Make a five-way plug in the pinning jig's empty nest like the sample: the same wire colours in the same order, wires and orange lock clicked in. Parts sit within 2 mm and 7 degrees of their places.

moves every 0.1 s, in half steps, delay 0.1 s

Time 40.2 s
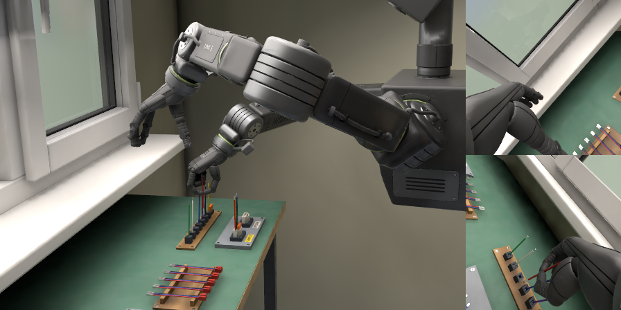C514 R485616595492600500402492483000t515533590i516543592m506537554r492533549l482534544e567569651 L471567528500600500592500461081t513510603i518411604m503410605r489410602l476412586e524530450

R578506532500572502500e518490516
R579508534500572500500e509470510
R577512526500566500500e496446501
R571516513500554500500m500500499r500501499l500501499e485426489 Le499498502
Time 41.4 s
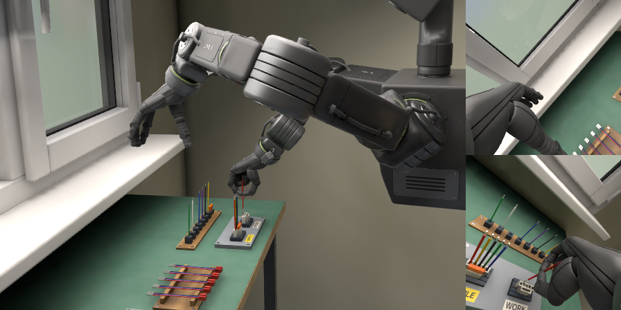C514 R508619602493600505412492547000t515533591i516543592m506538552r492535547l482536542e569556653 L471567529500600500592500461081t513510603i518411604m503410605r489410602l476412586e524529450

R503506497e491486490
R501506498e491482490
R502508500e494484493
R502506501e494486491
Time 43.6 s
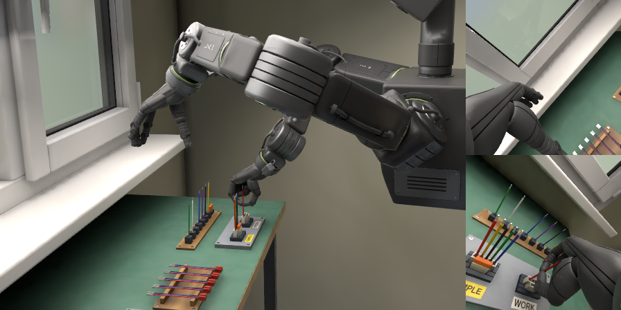C514 R508626602493600505412492547000t515533590i516543591m506538552r492535547l482536542e564548647 L471567528500600500592500461081t513510603i518411604m503410605r489410602l476412586e524529450

R502508501t501506497i501494497r500501500
R502506501t500499500i500500501r500499500
R504502501i500501501r500499500
R504500501t500498501i500502501
R504496501t500497501i499503500
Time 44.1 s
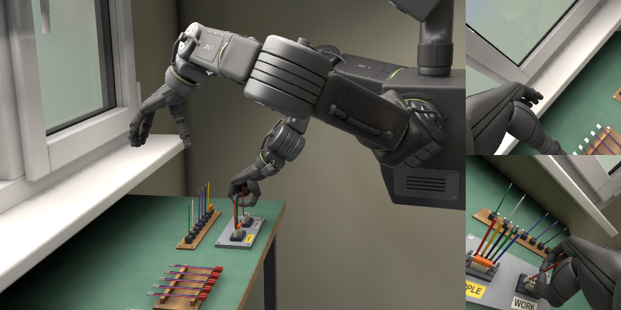C514 R508626602494600505412492547000t515531590i516544592m506538552r492535547l482536542e564548647 L471567529500600500592500461081t513510603i518411604m503410605r489410602l476412586e524529450

R504486501t500494500i499508499m500500502r500500501l500499501
R503472503t500493500i499509500m500499505r500499503l501498502
R501438514500498500500t500496500i499507500m500498506r500501504l500498504
R497412528502494500500m500499506r500499505l500499503e542444520
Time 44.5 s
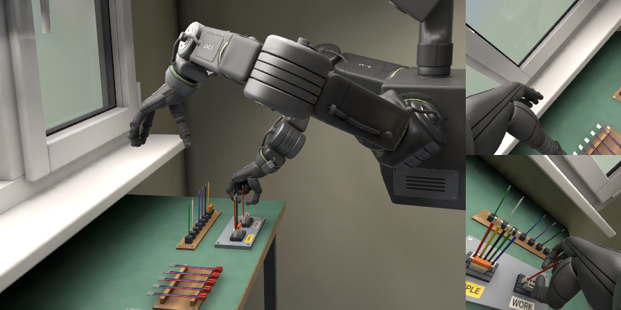C514 R508622603494600505412492547007t514525590i515553592m506536557r492534549l482534545e566546648 L471567528500600500592500461081t513510603i518411604m503410605r489410602l476412586e524529450

R482414542500474502500m500500505l500499505e560450532
R463436549501450504500r500500502e566468539
R445466551499432504500r500500502
R437486551499424504500
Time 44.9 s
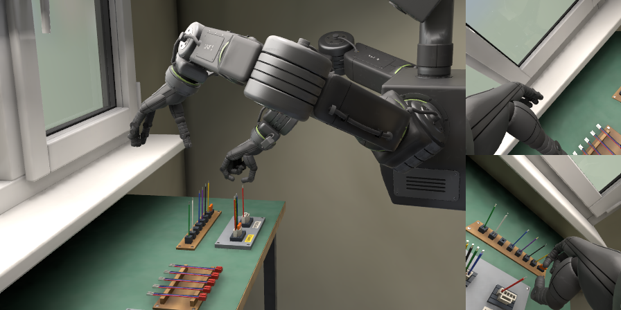C514 R503611609492600503404491527008t514525590i515554592m506536561r492534553l482533549e576539654 L471567528500600500592500461081t513510603i518411604m503410605r489410602l476412586e524529450

R432496550499420504500m500500501r500500502
R434500548500420506500e517522516
R440500542500432508500e505528511
R451504535500446508500e493534506
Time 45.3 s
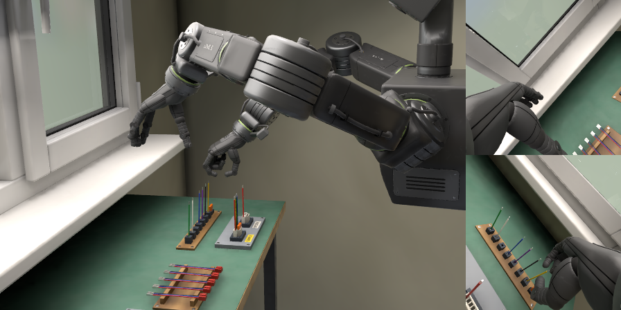C514 R494611616491600500401491488008t514524590i515554592m506536562r492534555l482533550e579540657 L471567529500600500592500461081t513510603i518411604m503410605r489410602l476412586e524529450

R463512526500460508500e488530501
R473522517500470506500e483532498
R482540511499480504500e483532496
R489558505e480536495
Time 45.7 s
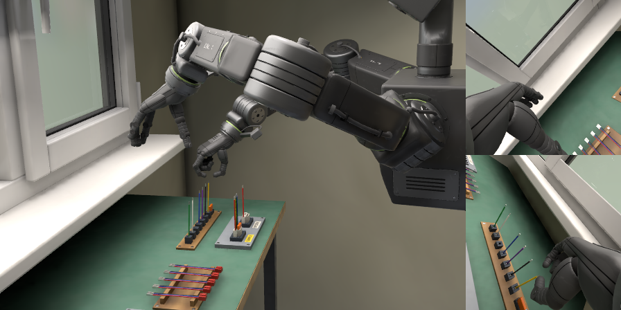C514 R487613620488599497407487466008t514524590i515554592m506536562r492534555l482533550e578545658 L471567529500600500592500461081t513510603i518411604m503410605r489410602l476412586e524529450

R494574501
R498580499
R500562500
hold
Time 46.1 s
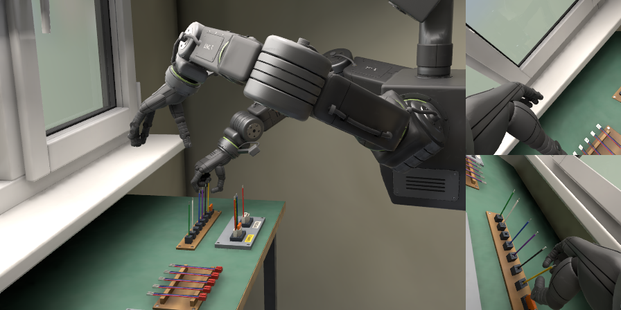C514 R485626620487599496408487463008t514524590i515554592m506536562r492534555l482533550e574553656 L471567529500600500592500461081t513510603i518411604m503410605r489410602l476412586e524529450

R502512500
hold
hold
hold
Rt500505500i500495500
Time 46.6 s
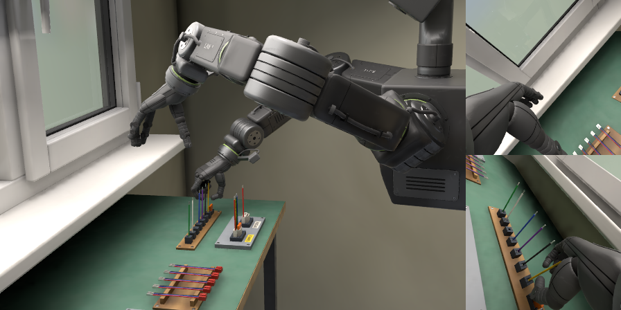C514 R485628620487599496408487463008t514524590i515554592m506536562r492534555l482533550e574554656 L471567529500600500592500461081t513510603i518411604m503410605r489410602l476412586e524529450

R504498499502498500500
Rt500504500i501495500
R503498497i501495500
Ri501495500
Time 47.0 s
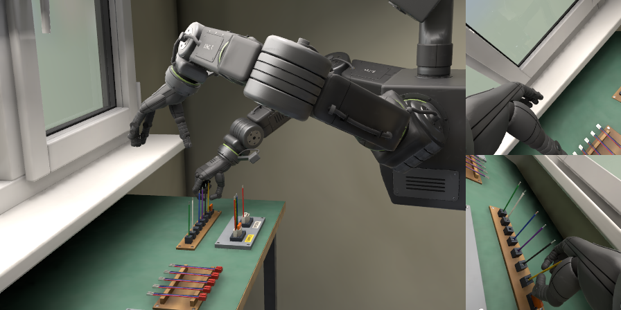C514 R485628620488599497408487462001t514529590i515549592m506536562r492534555l482533550e574554656 L471567529500600500592500461081t513510603i518411604m503410605r489410602l476412586e524529450

Rt500502500i500495500
Rt500503500i500495500
Rt500504500
Rt500499500i500499500
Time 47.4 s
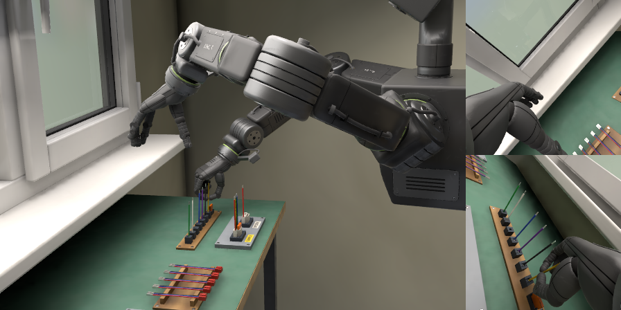C514 R485628620488599497408487462000t514531591i516544592m506536562r492534555l482533550e574553656 L471567529500600500592500461081t513510603i518411604m503410605r489410602l476412586e524529450

Rt501507496i502493495m500500499r500500499
Rt502515490i503486488m500500497r500500497l501501498
Rt503520486i504482484
Ri504483485m500500497
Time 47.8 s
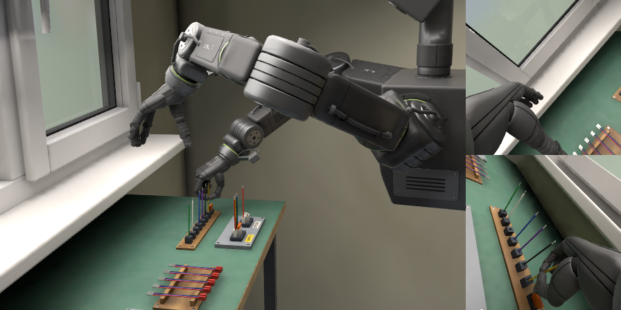C514 R485628620488599497408487462000t515532590i516543591m506536560r492534553l482533548e574553656 L471567529500600500592500461081t513510603i518411604m503410605r489410602l476412586e524529450

Rt503517490i504485488m500500497r500500498l500500498
Rt502512493i502489492r500500498
Rt502510495i502491494m500500497r500500498l500500498
Rr500500498l500500498
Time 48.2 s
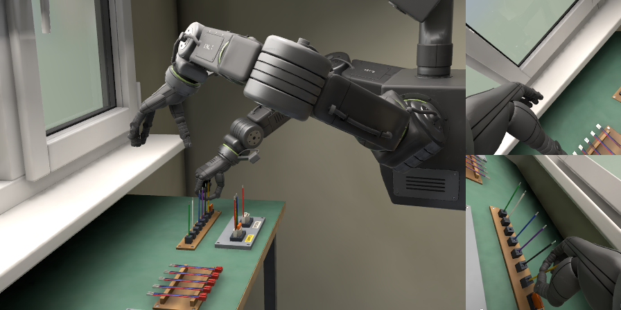C514 R485628620488599497408487462000t514532590i516543592m506536557r492534551l482533546e574553656 L471567529500600500592500461081t513510603i518411604m503410605r489410602l476412586e524529450

Rm500500497r500500498
hold
Rr500501498l500501498
Rm500501499
R501492498
R501480498501502496500
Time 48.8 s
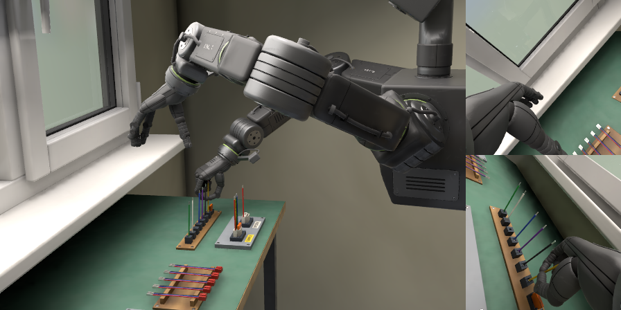C514 R485628620488599497408487462000t514532590i516543592m506537554r492535548l482534543e574553656 L471567529500600500592500461081t513510603i518411604m503410605r489410602l476412586e524529450

R499460496500502494500m500501499r499501499l500501500
R499438496502500491500
R508432492502510493500
R527444483501528496500e515454500
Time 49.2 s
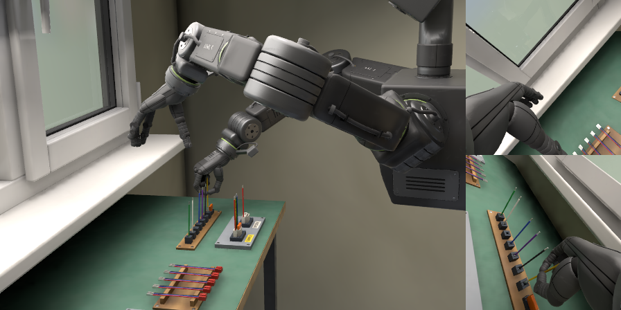C514 R485621620491600498408491463000t514532590i516543592m506538553r491536547l482535543e574549656 L471567529500600500592500461081t513510603i518411604m503410605r489410602l476412586e524529450

R547466472501548496500e517466504
R559486463500562498500t502512493i503489492r500501500e514488507
R562496460500568502500t502514491i503487490e505504505
R562500458499572504500t503516490i504485488e491512496
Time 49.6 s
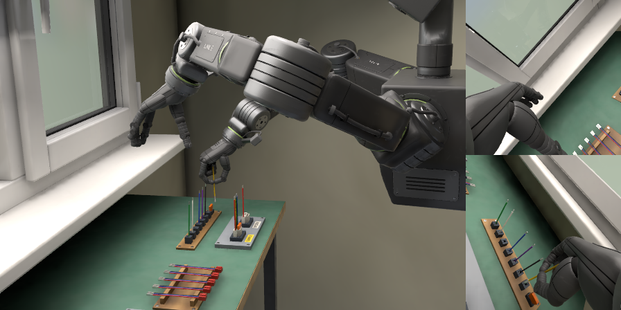C514 R492616615494600500401494487000t514532590i516543592m506538553r491536547l482535543e577545657 L471567529500600500592500461081t513510603i518411604m503410605r489410602l476412586e524529450

R560502458499574504500t503518488i504484486e479512489
R562504458499574502500t503519487i504482485e466504478
R560508458500566502500t504520486i505481484e454498466
R555516457500552500500e451496461
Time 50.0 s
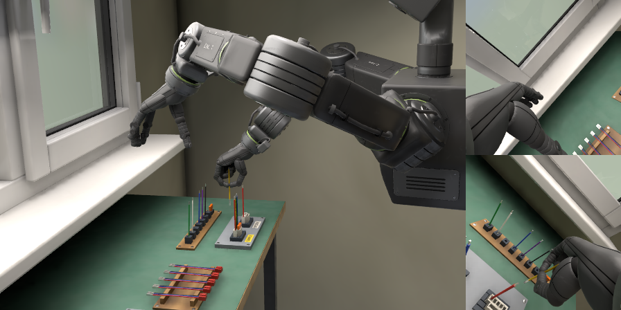C514 R502617609493600503404492528000t514532590i516543592m506538553r491536547l482535543e573547654 L471567529500600500592500461081t513510603i518411604m503410605r489410602l476412586e524529450

R543518465500536500500e458494465
R527514477e474494478
Rt503519487i504483485
Rt502514491i503486489r500500499l500500499
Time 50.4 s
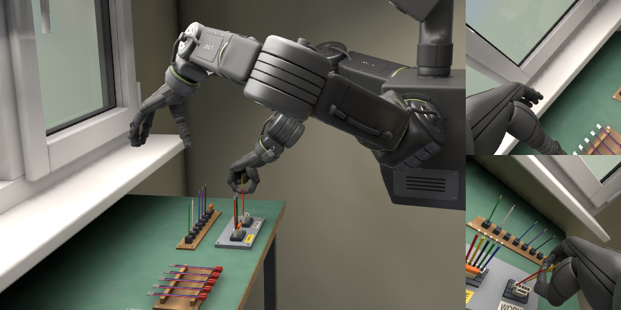C514 R508619604493600504412492546000t514532591i516543592m506538552r491536547l482535543e568546651 L471567528500600500592500461081t513510603i518411604m503410605r489410602l476412586e524529450

Rt502510494i502491493m500500499
hold
hold
Rm500500501
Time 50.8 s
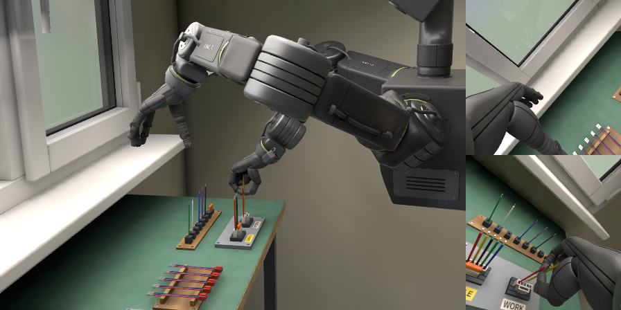C514 R509619603493600504412492547000t515532590i516543592m506538552r491536546l481535542e568545650 L471567529500600500592500461081t513510603i518411604m503410605r489410602l476412586e524529450

R502500500502500500500
R501504498504500499500e489492488
R500506498506500499500e485486483
R500508498e485484481
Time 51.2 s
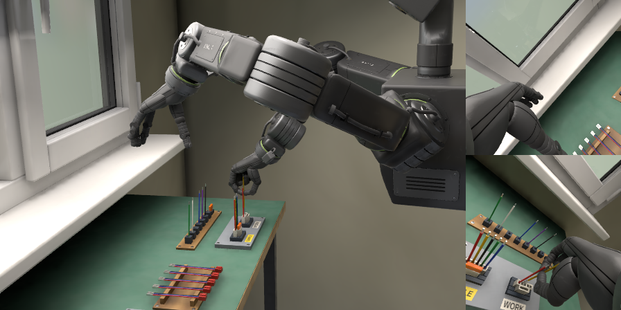C514 R508620603493600506412492547000t515532590i516543592m506538553r491536546l481535542e567544649 L471567529500600500592500461081t513510603i518411604m503410605r489410602l476412586e524529450

R502508500e491488488
R502508500e494494493
R502506501
hold
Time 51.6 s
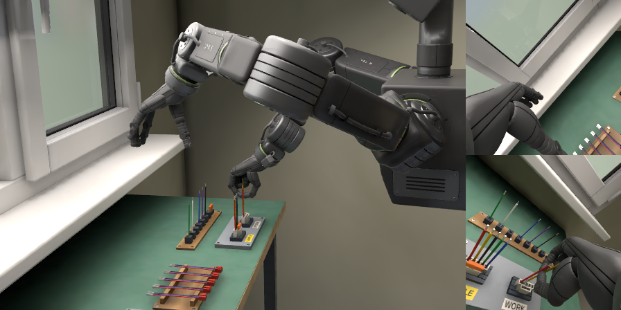C514 R508621603494600507412491547000t515532590i516543592m506538553r491536546l481535542e565543647 L471567528500600500592500461081t513510603i518411604m503410605r489410602l476412586e524529450

hold
hold
R504510499
R504518499
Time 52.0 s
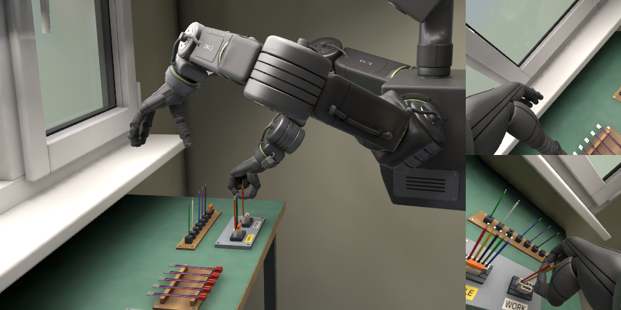C514 R508621603494600507412491547000t515532590i516543592m506538553r491536546l481535542e565543647 L471567529500600500592500461081t513510603i518411604m503410605r489410602l476412586e524529450

R502522501
R502522501
R502518501
R502514501
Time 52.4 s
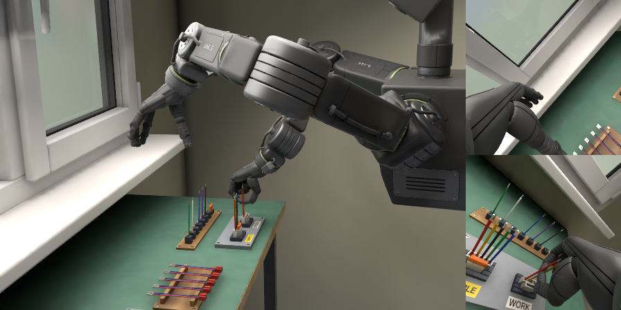C514 R508625603494600507412491547000t515532590i516543592m506538553r491536546l481535542e564545647 L471567529500600500592500461081t513510603i518411604m503410605r489410602l476412586e524529450

R502512501
R502516501t502511494i502488492r500500501l501500501
Rt503513493i503487491
Rt503515491i503485489
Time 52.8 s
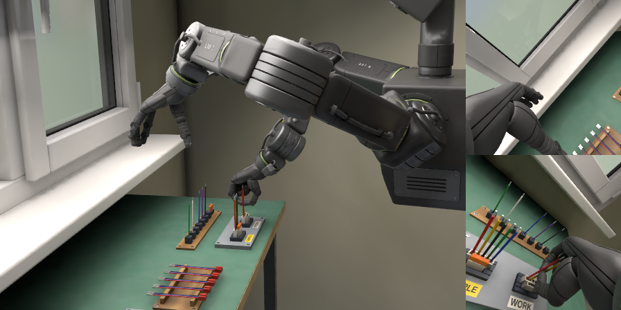C514 R508626603493600507412491547000t515532589i516543591m506538553r491536547l482535543e564547647 L472567528500600500592500461081t513510603i518411604m503410605r489410602l476412586e524529450

Rt503517490i503483488
Rt504519488i504482486
Rt504520487i504481485
hold
Rt502511495i502489494
R502508501t500499500i500499500
R502506501i500501500
R502504501t500498500i500502500
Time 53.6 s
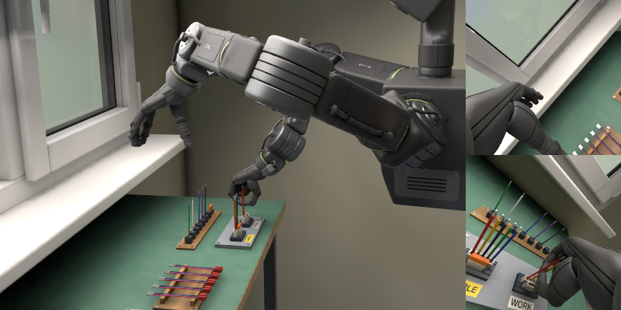C514 R508626603494600507412491547000t514531589i516543591m506538553r491536547l482535543e564547647 L471567528500600500592500461081t513510603i518411604m503410605r489410602l476412586e524529450

R502498500t500497500i500503500
R504494499t500497500i500503500
R504488499t500493501i499509500m500499503r500498502l500498502
R504480501t500496501m500498506r500498503l500499502
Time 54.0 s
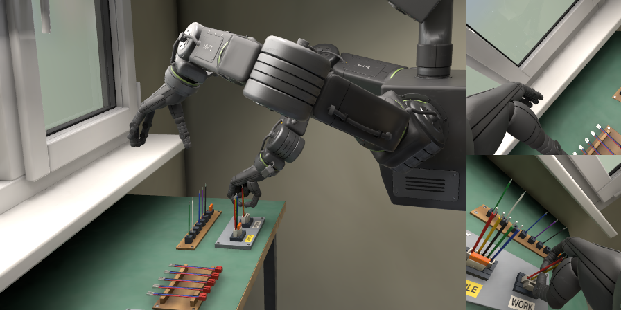C514 R508627603494600507412491547001t514528589i516547591m506538553r491536547l482535543e564547647 L471567528500600500592500461081t513510603i518411604m503410605r489410602l476412586e524529450

R502456510m500498506r500499506l500498504e516468506
R503420522m499500505r500499505l500500503e537442517
R491400531500488500500m499501504l500500502
R474408535499466502500r500500502l500500501
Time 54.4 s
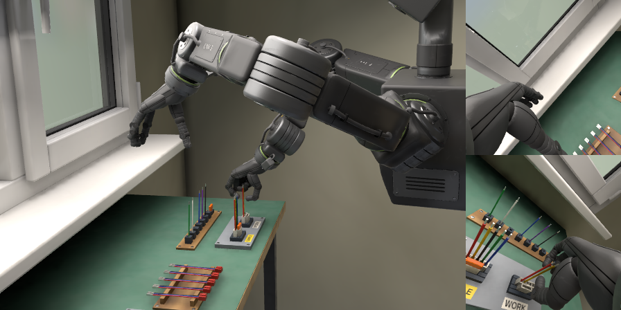C514 R508621604494600507412491547007t514525590i515554591m506536559r492534553l482533547e566543648 L471567529500600500592500461081t513510603i518411604m503410605r489410602l476412586e524529450

R452436533499444502500m500500502r500500502l500500501
R435464529499428504500l500500501e545494530
R426486525499420504500l500500501
R423496523497416505500l501499502e512518516
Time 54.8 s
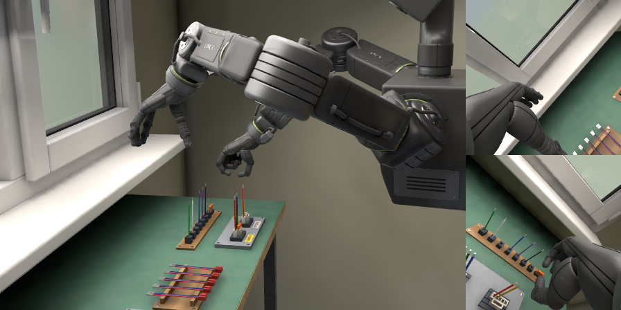C514 R502609609492600505403491523008t514525590i515554591m505537562r492534555l481534548e576537653 L471567529500600500592500461081t513510603i518411604m503410605r489410602l476412586e524529450

R427504520498420507500e496532509
R433512519498426507500e484542504
R444534516498442509500e475550498
R461562510498464507500e469552493
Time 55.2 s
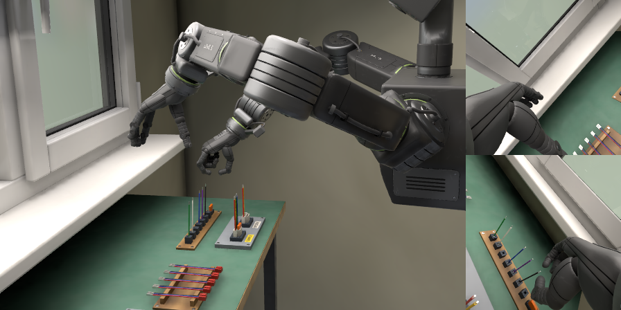C514 R489609613490599499404490474008t514525590i515554591m505536562r492534556l482533550e575542655 L471567529500600500592500461081t513510603i518411604m503410605r489410602l476412586e524529450

R476586504499482504500e469556491
R490600500e468558489
R498584499e475548490
R502554500
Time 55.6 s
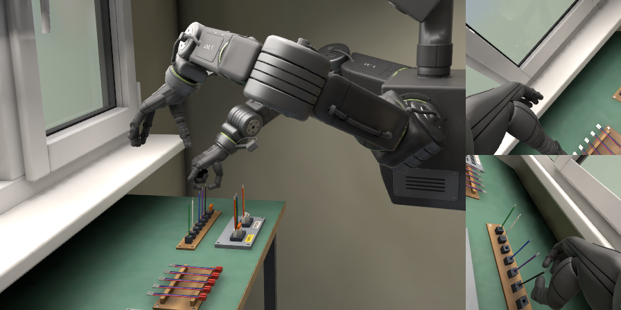C514 R484623614488599497408488463007t514525590i515554591m505536562r492534556l482533550e571551653 L471567529500600500592500461081t513510603i518411604m503410605r489410602l476412586e524529450

R502524500
hold
hold
hold
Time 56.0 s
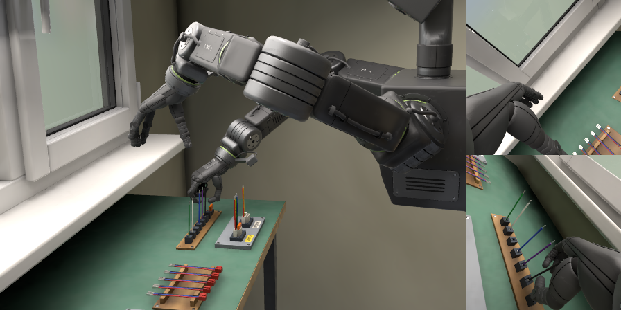C514 R484628614488599497408488463007t514525590i515554591m505536562r492534556l482533550e570552653 L471567529500600500592500461081t513510603i518411604m503410605r489410602l476412586e524530450

Rt500502500i499498500
R504498499499500502500t500505500i500496500
hold
Ri500496500
R502500500i500496500
Rt500502500i500496500
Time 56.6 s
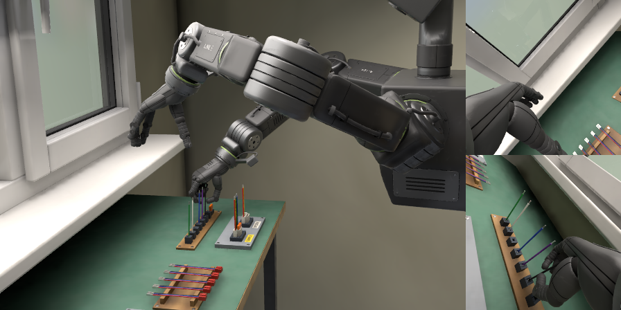C514 R484628614487599496408486463001t514529590i515550591m505536562r492534556l482533550e570553654 L471567529500600500592500461081t513510603i518411604m503410605r489410602l476412586e524530450

Rt500502500i500495500
Rt500503500i500495500
Rt500504500
Rt500501500i500499500
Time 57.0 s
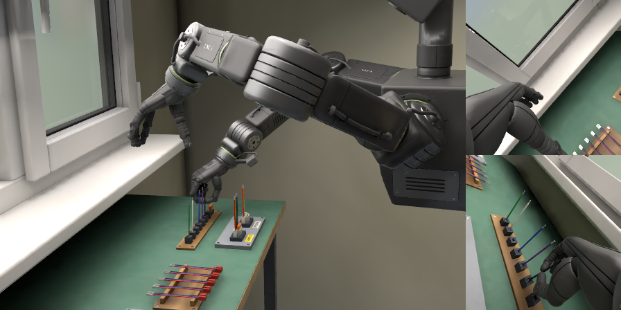C514 R484628613487599496408486463000t514531590i516545592m505536562r492534556l482533550e570553653 L471567529500600500592500461081t513510603i518411604m503410605r489410602l476412586e524530450

Rt501506496i501493495m500500499r500500499l500500499
Rt502513491i503486490m500500497r500500497l500500498
R501492498501500498500t504519486i505482485
R501480498501500496500i504483486m500500497l501500498e500498500
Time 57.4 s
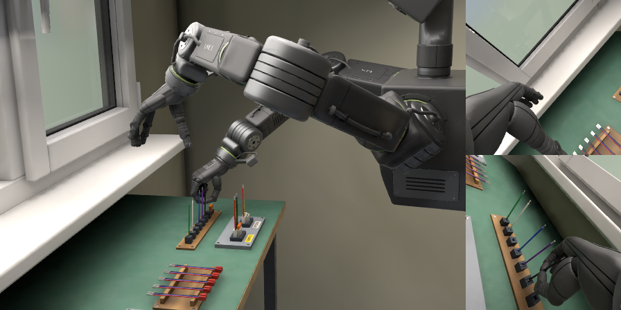C514 R484628614487599496408486463000t514533590i516544591m505536560r492534554l482533549e570553653 L471567529500600500592500461081t513510603i518411604m503410605r489410602l476412586e524530450

R501460498502498493500t503519487i504482486m500500497r500500498l501501498e502492501
R500438498502500491500r500500498
R509432496502510491500m500500497r500500498l500500498
R529444491500528494500t504519486r500500498l500500498
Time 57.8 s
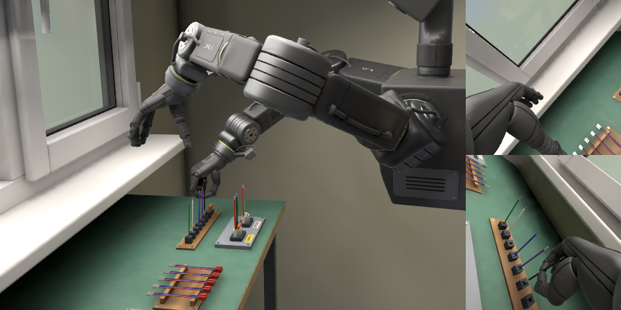C514 R483621613491600497408491463000t514533590i516543592m505537557r492534552l483534546e571550654 L471567529500600500592500461081t513510603i518411604m503410605r489410602l476412586e524529450

R550466487501546498500
R562484484500560500500t504520485m500500498r500500498l500500498
R566496483500568502500
R566500483500572502500
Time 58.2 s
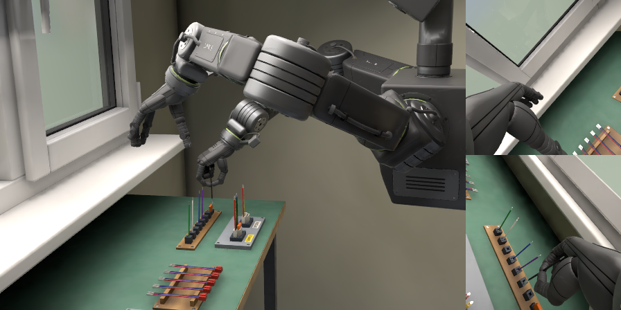C514 R490616612493600500402493482000t514533590i516543592m505537555r492533550l482533545e574545655 L471567528500600500592500461081t513510603i518411604m503410605r489410602l476412586e524529450

R568504483500574502500m500501499r500501499l500501499e490508494
R570504482500574502500e483498488
R567508479500566502500e472494478
R560516475500552500500e467492473
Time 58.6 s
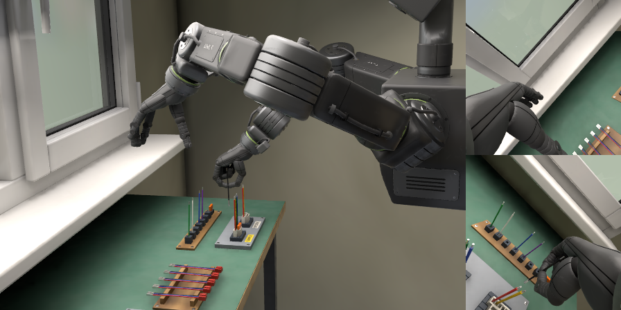C514 R502616609492600503404492528000t514533590i516543592m505537553r492534548l482534543e573546655 L471567529500600500592500461081t513510603i518411604m503410605r489410602l476412586e524529450

R546520476500536500500i504482485r500501499l500501500e466492471
R529516484
hold
hold
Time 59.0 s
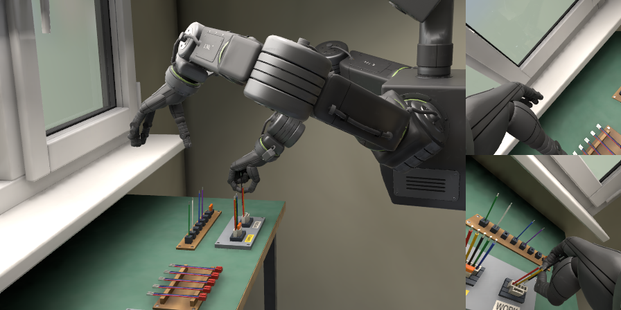C514 R509619605492600505412491546000t514533590i516543592m505538553r492535547l482535543e569545651 L471567528500600500592500461081t513510603i518411604m503410605r489410602l476412586e524529450

Rr499501499
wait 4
R500500500
hold
hold
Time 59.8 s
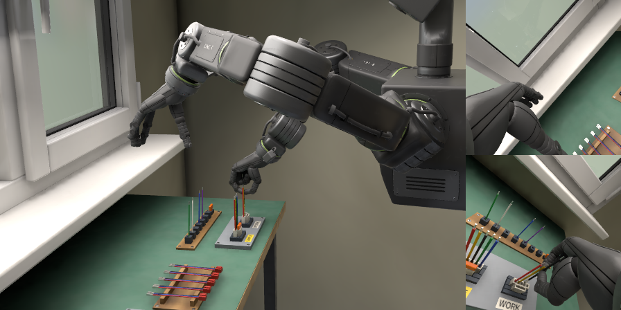C514 R509619605493600505412492546000t514533590i516543592m505538553r491536547l482535543e569545651 L471567529500600500592500461081t513510603i518411604m503410605r489410602l476412586e524529450

hold
R482488517500486500500
R460480531500470500500
R443482535498450500500
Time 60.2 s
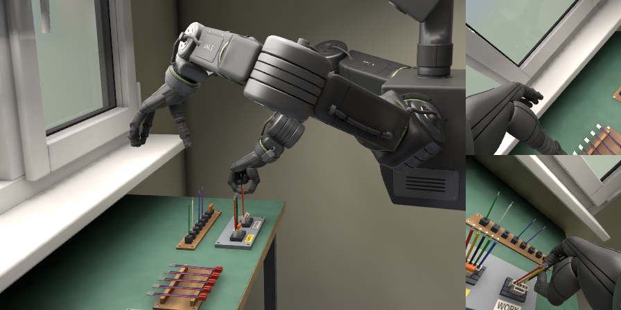C514 R506618607493600504409492541000t514533590i516543592m505538553r491536547l482535543e571545652 L471567528500600500592500461081t513510603i518411604m503410605r489410602l476412586e524529450

R435492529498436500500e525494516
R432500523498428500500
R431504519496426501500
R432504517496424501500e493508498
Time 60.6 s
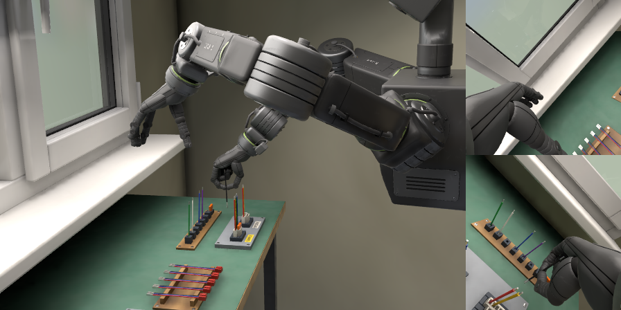C514 R496618611494600501401494510000t514533590i516543592m505538553r491536547l482535543e574544654 L471567529500600500592500461081t513510603i518411604m503410605r489410602l476412586e524529450

R432506517496426501500e484526496
R442514515497436503500e478540493
R453524512497452505500e478548493
R470522505497470505500e482536492
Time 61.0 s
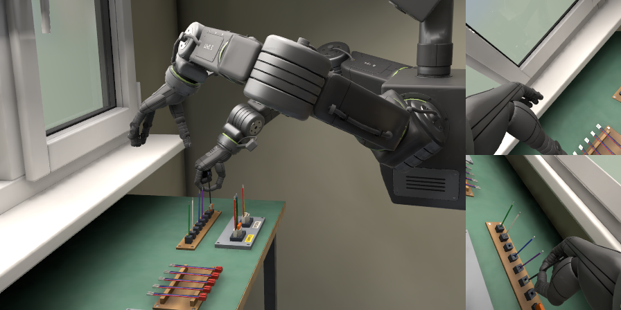C514 R485621613495600497405494468000t514533590i516543592m505538553r491536547l482535543e571548653 L471567529500600500592500461081t513510603i518411604m503410605r489410602l476412586e524529450

Re491522496
hold
R502500500
R502500501500500502500
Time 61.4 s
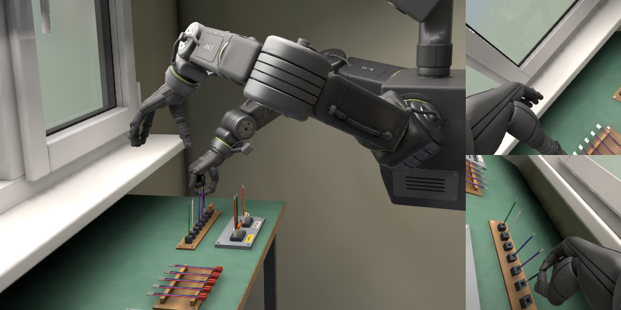C514 R483622614494600496408493462000t514533590i516543592m505538553r491536547l482535543e570551653 L471567529500600500592500461081t513510603i518411604m503410605r489410602l476412586e524529450

hold
hold
R504498499
hold
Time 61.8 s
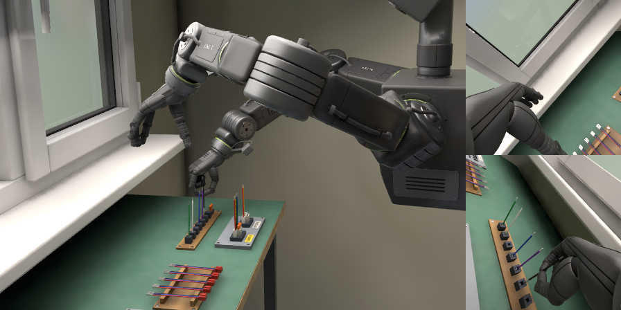C514 R483623614493600496408492462000t514533590i516543592m505538553r491536547l482535543e570551653 L471567529500600500592500461081t513510603i518411604m503410605r489410602l476412586e524529450

hold
hold
hold
R502502500498500499500
R502504500495500497500
